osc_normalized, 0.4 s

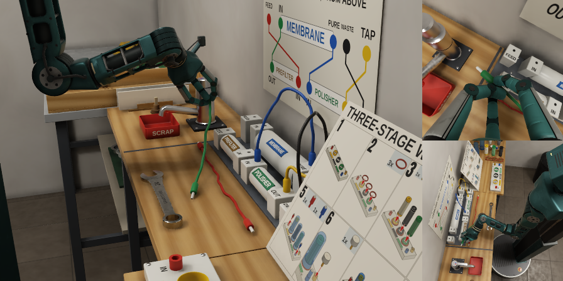R 475 -34 135, 59 7 -80, -16 -97 -20, 8, tips 0 17 130, 9 5 151, -8 5 151. Base. Camera -184 -1300 538, 44 83 -34, 88 -48 -3

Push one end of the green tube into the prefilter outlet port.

[0.216, -0.115, 0.159, -0.525, -0.323, 0.091, 1.00, 0.000, 0.000, 0.000, 0.000, 0.000, 0.000, 0.000, 0.000, 0.000, 0.000, 0.000, 0.000]
